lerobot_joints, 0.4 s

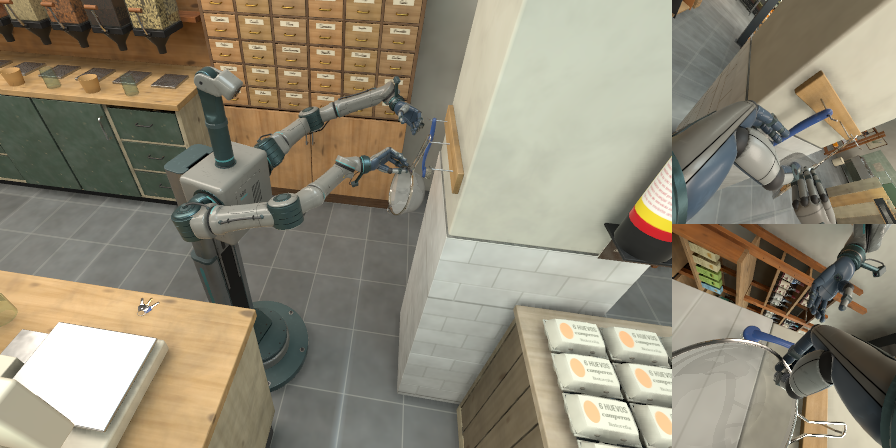R joints 103 -16 81 74 -156 -60 46, 562 342 1142, 98 3 -18, 2 96 26, 0, tips 15 42 122, 21 55 121, 3 51 123, -12 48 118, -28 50 106. L joints 127 89 73 64 -2 -87 57, 521 503 1236, 22 -97 -8, -95 -23 23, 41, tips 15 -19 122, 21 -75 123, 4 -75 123, -13 -76 120, -27 -78 107. Torso joints 792. Camera 784 -766 1897, -29 67 -68, 91 42 2
{"right_j1.pos": 103.2, "right_j2.pos": -15.6, "right_j3.pos": 81.4, "right_j4.pos": 74.4, "right_j5.pos": -155.8, "right_j6.pos": -59.8, "right_j7.pos": 45.6, "right_grip.pos": 0, "right_thumb_x.pos": 14.8, "right_thumb_y.pos": 42.3, "right_thumb_z.pos": 121.6, "right_index_x.pos": 20.6, "right_index_y.pos": 54.8, "right_index_z.pos": 121.0, "right_middle_x.pos": 3.2, "right_middle_y.pos": 50.5, "right_middle_z.pos": 123.1, "right_ring_x.pos": -11.8, "right_ring_y.pos": 47.8, "right_ring_z.pos": 117.6, "right_little_x.pos": -27.9, "right_little_y.pos": 50.0, "right_little_z.pos": 106.2, "left_j1.pos": 127.3, "left_j2.pos": 88.8, "left_j3.pos": 72.8, "left_j4.pos": 63.6, "left_j5.pos": -2.1, "left_j6.pos": -86.7, "left_j7.pos": 56.8, "left_grip.pos": 44, "left_thumb_x.pos": 14.6, "left_thumb_y.pos": -19.4, "left_thumb_z.pos": 121.9, "left_index_x.pos": 21.1, "left_index_y.pos": -75.3, "left_index_z.pos": 122.7, "left_middle_x.pos": 4.2, "left_middle_y.pos": -74.9, "left_middle_z.pos": 123.0, "left_ring_x.pos": -12.8, "left_ring_y.pos": -75.7, "left_ring_z.pos": 119.9, "left_little_x.pos": -27.2, "left_little_y.pos": -77.5, "left_little_z.pos": 107.2, "t1.pos": 791.9}

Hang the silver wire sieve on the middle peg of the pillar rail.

{"right_j1.pos": 101.7, "right_j2.pos": -17.4, "right_j3.pos": 77.8, "right_j4.pos": 70.7, "right_j5.pos": -163.6, "right_j6.pos": -58.8, "right_j7.pos": 49.6, "right_grip.pos": 0, "right_thumb_x.pos": 12.4, "right_thumb_y.pos": 66.7, "right_thumb_z.pos": 108.5, "right_index_x.pos": 19.8, "right_index_y.pos": 34.8, "right_index_z.pos": 112.1, "right_middle_x.pos": 4.6, "right_middle_y.pos": 45.7, "right_middle_z.pos": 121.0, "right_ring_x.pos": -11.8, "right_ring_y.pos": 47.9, "right_ring_z.pos": 117.6, "right_little_x.pos": -27.9, "right_little_y.pos": 49.9, "right_little_z.pos": 106.3, "left_j1.pos": 127.4, "left_j2.pos": 88.8, "left_j3.pos": 72.9, "left_j4.pos": 63.6, "left_j5.pos": -2.1, "left_j6.pos": -86.8, "left_j7.pos": 56.9, "left_grip.pos": 44, "left_thumb_x.pos": 14.7, "left_thumb_y.pos": -19.5, "left_thumb_z.pos": 121.9, "left_index_x.pos": 21.1, "left_index_y.pos": -75.7, "left_index_z.pos": 123.4, "left_middle_x.pos": 4.3, "left_middle_y.pos": -74.8, "left_middle_z.pos": 123.1, "left_ring_x.pos": -12.8, "left_ring_y.pos": -75.8, "left_ring_z.pos": 119.8, "left_little_x.pos": -27.3, "left_little_y.pos": -77.7, "left_little_z.pos": 107.1, "t1.pos": 791.2}
